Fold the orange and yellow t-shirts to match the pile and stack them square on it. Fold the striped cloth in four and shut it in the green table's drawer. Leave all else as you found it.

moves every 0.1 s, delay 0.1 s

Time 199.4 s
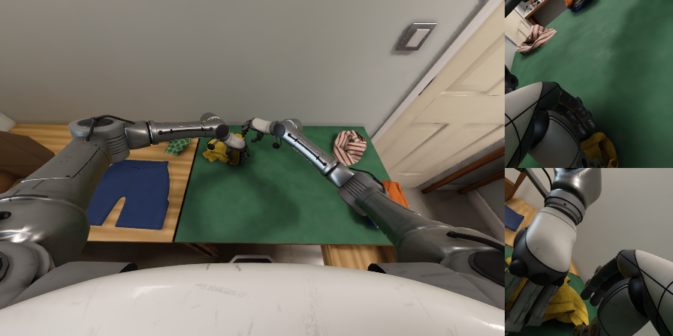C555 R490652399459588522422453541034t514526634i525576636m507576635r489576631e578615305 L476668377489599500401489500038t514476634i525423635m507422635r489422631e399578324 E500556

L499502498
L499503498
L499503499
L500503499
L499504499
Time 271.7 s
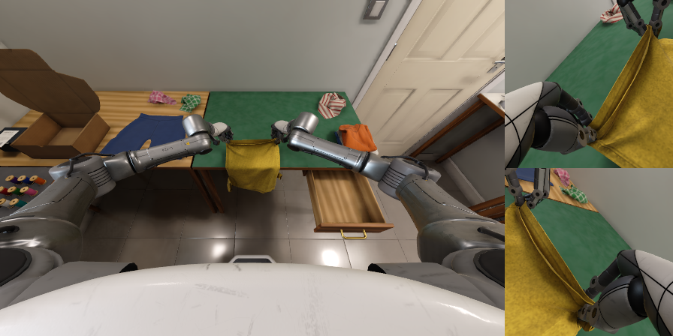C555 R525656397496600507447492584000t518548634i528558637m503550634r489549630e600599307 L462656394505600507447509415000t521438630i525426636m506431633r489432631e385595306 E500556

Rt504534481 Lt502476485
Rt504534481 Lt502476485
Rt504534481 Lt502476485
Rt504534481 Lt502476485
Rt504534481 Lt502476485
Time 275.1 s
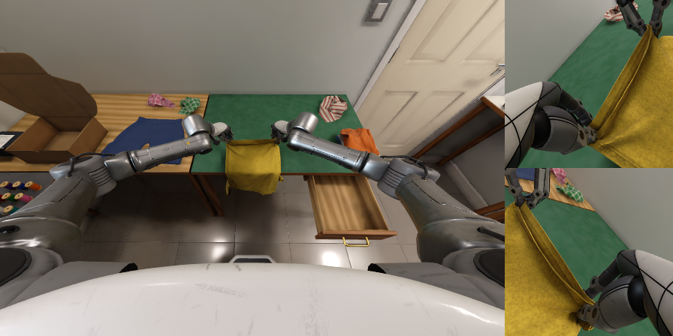C555 R525656397496600507447492584000t518548634i528558637m503550634r489549630e600599306 L462657394505600507447509415000t521438630i525426636m506431633r489432631e385595305 E500556

Rt504534481 Lt502476485 B545500499
Rt504534481 Lt502476485 B549500499
Rt504534481 Lt502476485 B553500500
Rt504534481 Lt502476485 B555501500
Rt504534481 Lt502476485 B555501500
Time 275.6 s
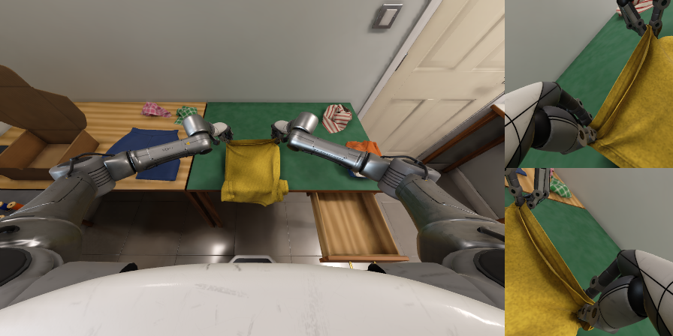C555 R525656397496600507447492584000t518548634i528558637m503550634r489549630e600599307 L462656394505600507447509415000t521438630i525426636m506431633r489432631e385595306 E500556

Rt504534481 Lt502476485 B555500499
Rt504534481 Lt502476485 B554500500
Rt504534481 Lt502476485 B551500500
Rt504534481 Lt502476485 B548500500
Rt504534481 Lt502476485 B543500499
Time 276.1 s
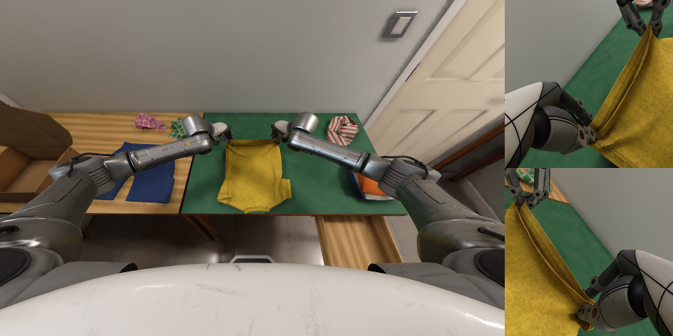C556 R525656397496600507447492584000t518548634i528558637m503550634r489549630e600599304 L462656393505600507447508415000t521438630i525426636m506431633r489432631e385595303 E500556

Rt504534481 Lt502476485 B538500500
Rt504534481 Lt502476485 B532500500
Rt504534481 Lt502476485 B526500500
Rt504534481 Lt502476485 B519500499
Rt504534481 Lt502476485 B511500500
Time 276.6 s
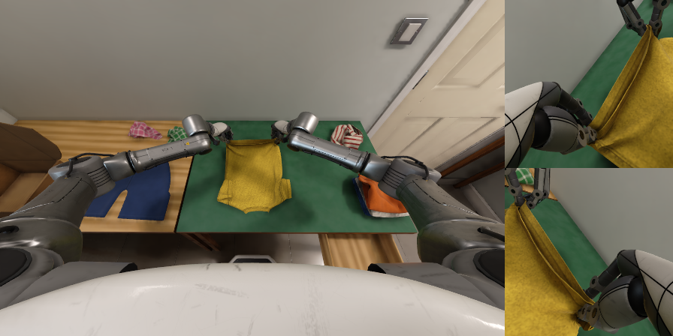C556 R525656396496600507447492584000t518548634i528558637m503550634r489549630e601599305 L462656393505600507447508415000t521438630i525426636m506431633r489432631e385595304 E500556

Rt504534481 Lt502476485
Rt504534481 Lt502476485
Rt504534481 Lt502476485
Rt504534481 Lt502476485
Rt504534481 Lt502476485
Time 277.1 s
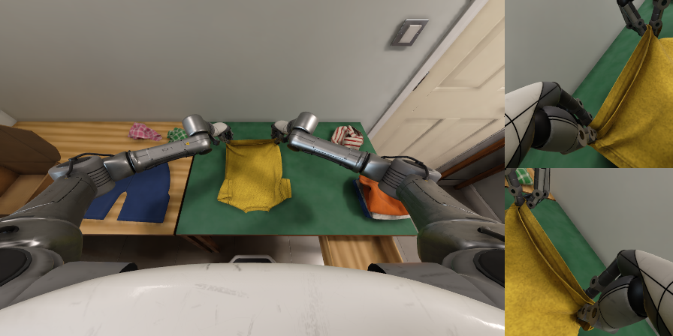C555 R525656397496600508447491584000t518548634i528558637m503550634r489549630e601599308 L462656394505600507447509416000t521438630i525426636m506431633r489432631e385595307 E500556

Rt504534481 Lt502476485
Rt504534481 Lt502476485
Rt504534481 Lt502476485
Rt504534481 Lt502476485
Rt504534481 Lt502476485
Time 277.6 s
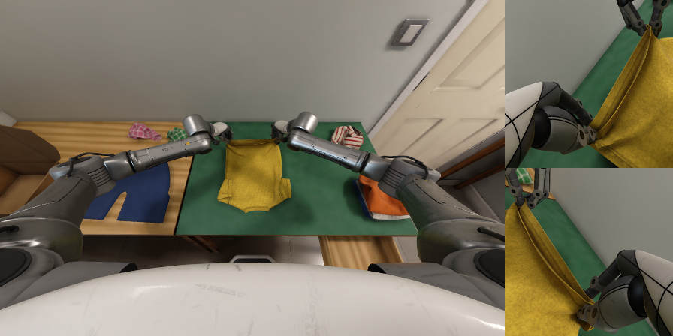C555 R525656397496600507447492584000t518548634i528558637m503550634r489549630e601599307 L462656394505600507447509416000t521438630i525426636m506431633r489432631e385595306 E500556

Rt504534481 Lt502476485
R500501501498500499500t504534481 L500501501498500501500t502476485
R499503504496501498500t504534481 L500503503496499502500t502476485
R499506507494501497500t504534481 L500505506495498504500t502476485
R499508508493501496500t504534481 L500507508493498505500t502476485
R499508509492502495500t504534481 L501506509492498505500t502476485
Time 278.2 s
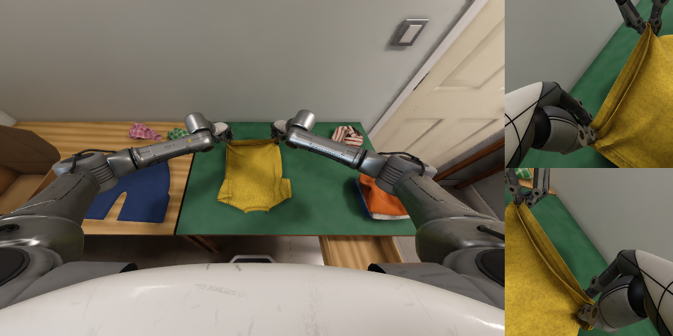C555 R525658399498600502448497585000t518548634i528558637m503550634r489549630e598597310 L462658395502600502448503415000t521438630i525426636m506431633r489432631e387594309 E500556

R499509509491502494500t504534481 L500507508491497506500t502476485
R499509508490502493500t504534481 L500507508490497506500t502476485
R500509508489502493500t504534481 L501507508489497507500t502476485
R500507507489503494500t504534481 L501506507489498507500t502476485
R499506505491502495500t504534481 L501505505490498506500t502476485
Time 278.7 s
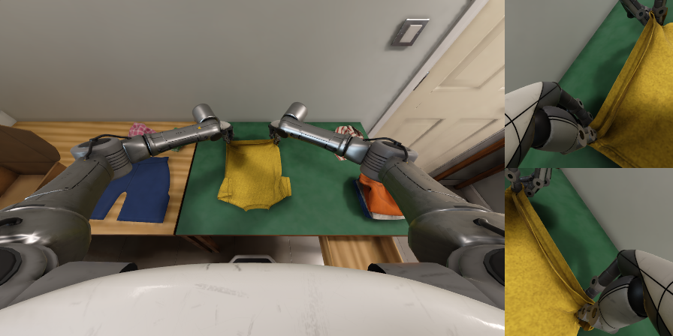C555 R525664403509598483452519585000t518548634i528558637m503550634r489549630e584591321 L462663399491598483453481414000t521438630i525426636m506431633r489432631e400588320 E500556

R500503502494501496500t504534481 L501502503t502477485
R500500500t504534481 Lt502477485
Rt504534481 L500498499500500501500t502477485
Rt504534481 Lt502477485
Rt504534481 Lt502477485
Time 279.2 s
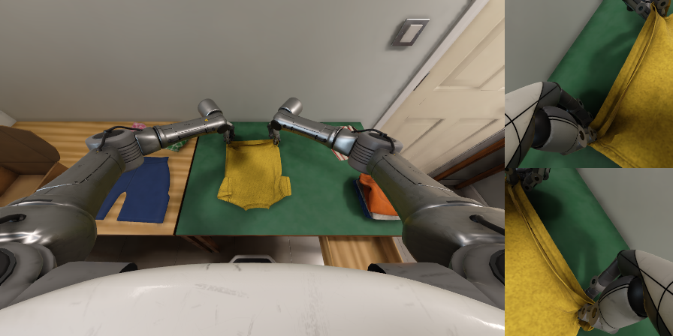C556 R525665404513596475454528584000t518548634i528558637m503550634r489549630e579590323 L462664400487596476455473415000t521438630i525426636m506432633r489432631e404587322 E500556

Rt504534481 Lt502477485
Rt504534481 Lt502476486
Rt504534481 Lt502476486
Rt504534481 Lt502476485
Rt504534481 Lt502477485
Rt503525487i493480491m503496497r500506501 Lt500487491i498519494m501502499r500498500
Rt499501497i497499498m503509501r500514502 Lt496511501i499508498m501497501r500494500
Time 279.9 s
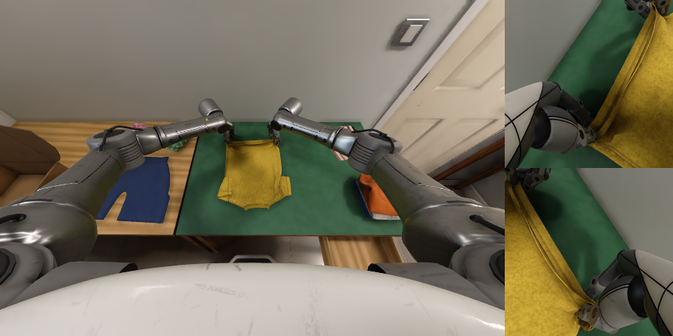C556 R525665404513596476454528584000t518548634i528558637m503550634r489549630e579590323 L462664400487596476455472415000t521438630i525426636m506431633r489432631e405587322 E500556

Rt496481501i499515499m502523502r500523501 Lt495528504i500499500m501492502r500492500
Rt496475501i501517499m501524502r500523501 Lt494533504i501495500m500491502r500493500
Rt496475501i500517498m501519499r500514499 Lt495529502
Rt498490500i500507499m501508499 L500499498t498514500
Rt500498500i500501500m500502500 Lt499504500
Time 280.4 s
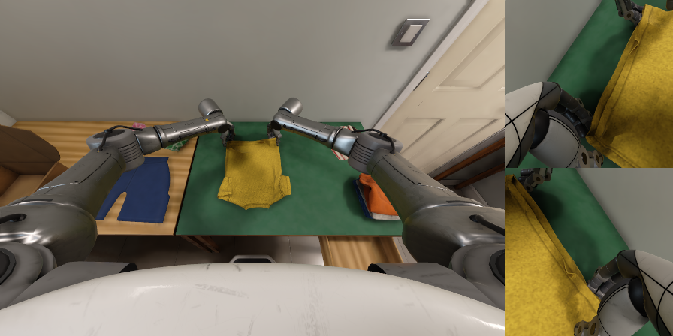C556 R525665404513596476454528584037t514524634i525578635m506577635r489577631e579590323 L462664400487596476455472415035t514474634i525423635m506423635r489423631e405587322 E500556

hold
Rt500501500i500499500
Ri500499500
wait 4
R501498503 L499497503
R503496507 L497496508
R504493509501500500500 L496493510501500499500
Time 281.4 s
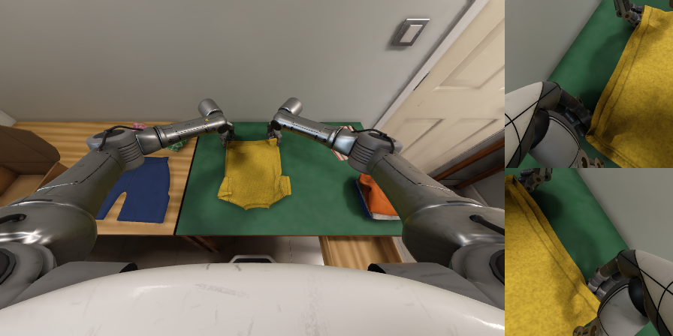C555 R525665404513596476454528584037t514524634i525577636m506577635r489578631e578590323 L462664401487596476455472415037t514476634i525423635m506423635r489423631e405586323 E500556

R505491508502499501500 L495491507502501499500
R506486506504498502500 L492486505504502498500
R508481503506497503500 L491482502506503497500
R510478500508496504500 L490479501507504496500
R510477499508496505500 L490479500507504496500
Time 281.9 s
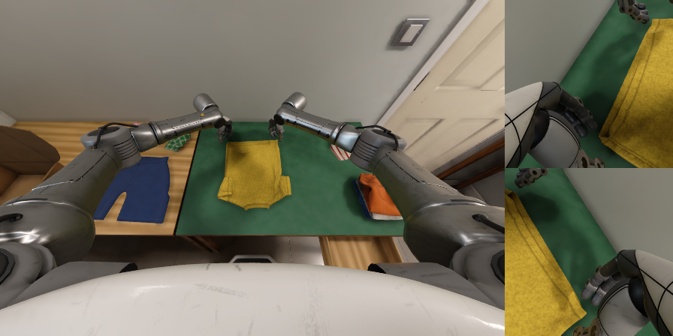C556 R528660409511597481451522585037t514524634i525577636m506577635r489578631e581588323 L459659405489598481453478415037t514476634i525423635m506423635r489422631e402584322 E500556

R511478498506495504500 L489480499506505496500
R512480496504493504500 L488481497505507496500e481490495
R512482494504492503500e520490495 L487482495504508496500
R513482491503492503500 L486482492504508497500
R513483489503493503500 L486483490503507497500
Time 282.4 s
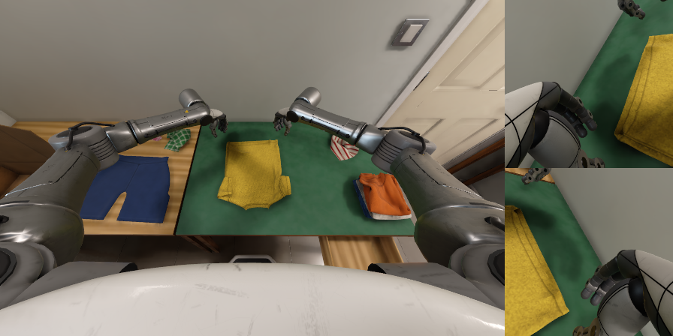C556 R534649408506600493440509580037t514524634i525577636m506577635r489578631e597584319 L452648405495600493441491419037t514476634i525423635m506423635r489422631e387579317 E500556

R513484488503493503500 L487485488503507497500
R513486488503494503500 L487486487502506497500
R512487488502494503500 L488488487502506497500
R511490487502495502500 L489490488502505498500
R509491488502495502500 L490492489502505499500
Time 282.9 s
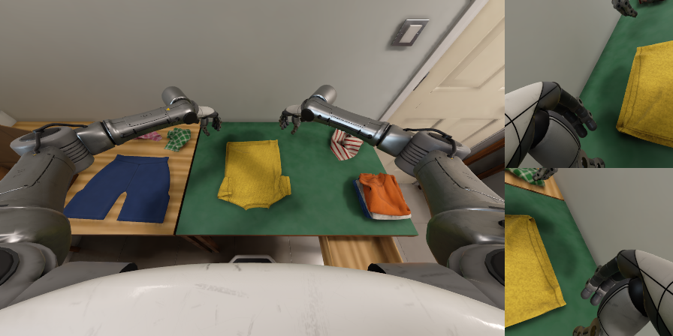C555 R539642404502600499432502573037t514524634i525577636m506577635r489578631e606582314 L447642400499600498433498426037t514476634i525423635m506423635r489422631e379576312 E500556

R506494492 L494494492501503499500
hold
hold
hold
R494499495500499500500 L501499499500501500500
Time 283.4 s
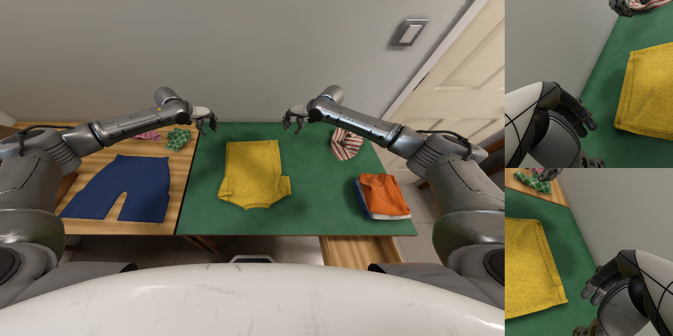C555 R542640401500600501429500570037t514524634i525577636m506577635r489578631e610581312 L444640397500600500430500429037t514476634i525423635m506423635r489422631e375575309 E500556

R489498490500497500500 L502499499500502500500
R484498487500496500500 L502499499500503500500
R482498487500496500500 L503500499500503500500
R481498486499496500500 L503500499500503500500
R480498485499495499500 L504500499500504500500
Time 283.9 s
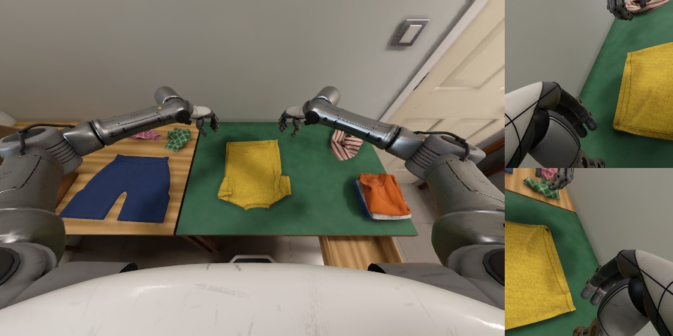C555 R536640397500600501426500567037t514524634i525577636m506577635r489578631e610581312 L445640398500600500427500431037t514476634i525423635m506423635r489422631e376574310 E500556

R479498484500495499500 L504501499500504500500
R477498482500495500500 L504501499501504500500
R476499481499494500500 L504501499501505500500
R475498481499494500500 L505501500500505500500
R474498481500494500500 L505502500500505500500
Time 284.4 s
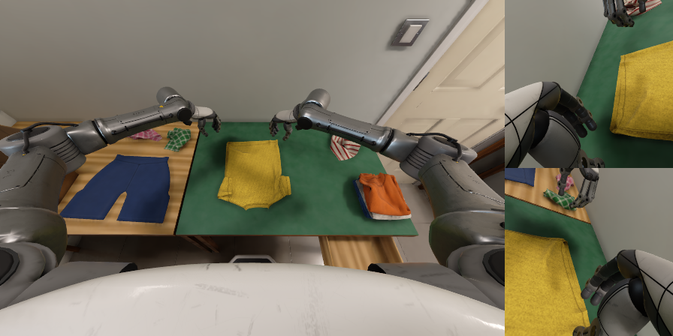C555 R525639389501600500420501560037t514524634i525577636m506577635r489578631e608583313 L447641398500600500422500437037t514476634i525423635m506423635r489422631e377574311 E500556

R474498480500494500500 L505502501500505500500
R474499479499493500500 L505503500500505500500
R474499478499493499500 L506503500500505500500
R473499478499493499500 L505504500500505500500
R472498478500493500500 L506503500500505500500
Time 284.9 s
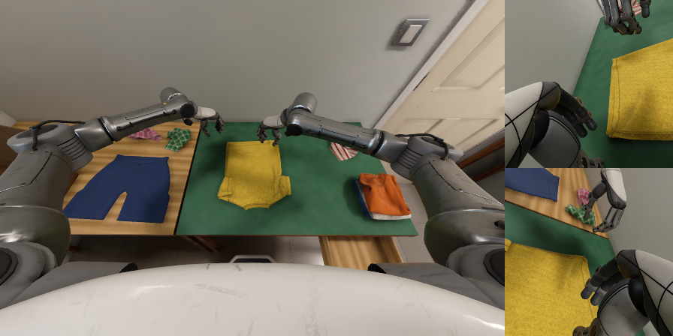C555 R510639378502600499413503550037t514524634i525577636m506577635r489578631e602585315 L450643399500600500416500445037t514476634i525423635m506423635r489422631e381575314 E500556

R472498478500493500500 L506504500500506500500
R472499476499493500500e486502508 L507504500500506500500
R473499477499493500500e485501508 L506504501500506500500
R472499477500493500500e484502508 L506504501500506500500
R472499476500493500500e483504507 L506504501501506500500
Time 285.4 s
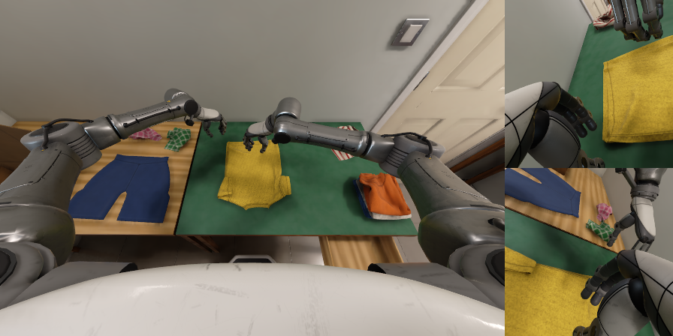C555 R497638368503600499408503540037t514524634i525577636m506577635r489578631e597586318 L452646399500600500412500453037t514476634i525423635m506423635r489422631e384576316 E500556

R473500475499493499500 L506505500501506500500
R472501474499493499500 L507505501500506500500
R470503473500493499500 L508505501500507500500
R470506472500493499500 L507506502500508500500
R471509471500493499500 L507506502500508500500
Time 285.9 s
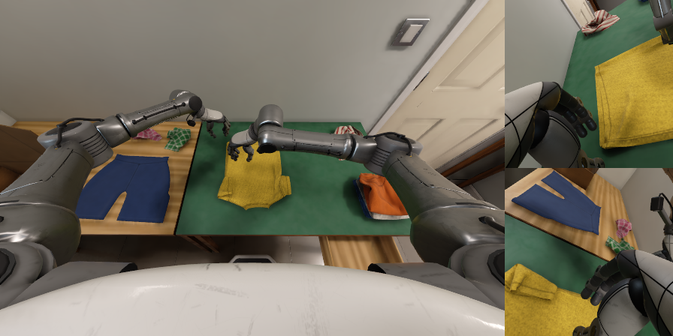C555 R483639356505600499404505528037t514524634i525577636m506577635r489578631e588589321 L455649400501600500407501463037t514476634i525423635m506423635r489422631e389578319 E500556

R471511471500493499500 L508507502500507500500
R473512472499493499500 L508507502500507500500
R475513475499493499500 L507508502500507500500
R478514477500494500500 L507508502501507500500
R481515481500494500500 L506508501501506500500
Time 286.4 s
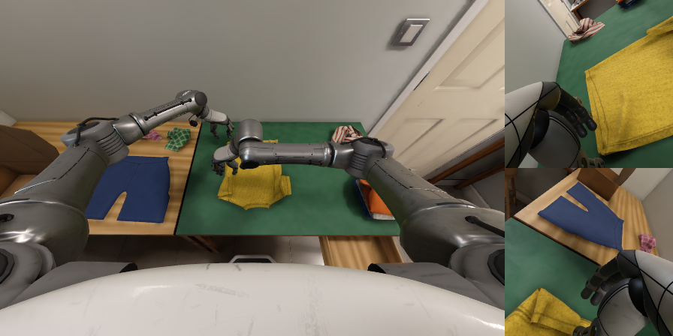C555 R468645342507600499402507516037t514524634i525577636m506577635r489578631e576594322 L459653402501600500403501476037t514476634i525423635m506423635r489422631e398580322 E500556

R484516484500494499500 L505508501500506500500
R488515488500495499500 L505509500500506500500
R491515492500496500500 L504510500500506500500
R494516495500497500500 L502511499501504500500
R496519496500498500500 L502512499500503500500e519502504
